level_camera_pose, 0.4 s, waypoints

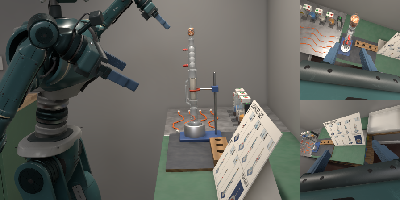R -63 133 941, 76 53 37, 26 27 -93, 110. L 69 57 1824, 66 75 -1, -1 0 -100, 54. Base. Camera 580, -1 20 98, 100 6 0
R484533485576553537526527407110 L517514706566575499499500400054 B500500500

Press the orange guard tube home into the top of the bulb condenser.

L512514706569572499499500400054
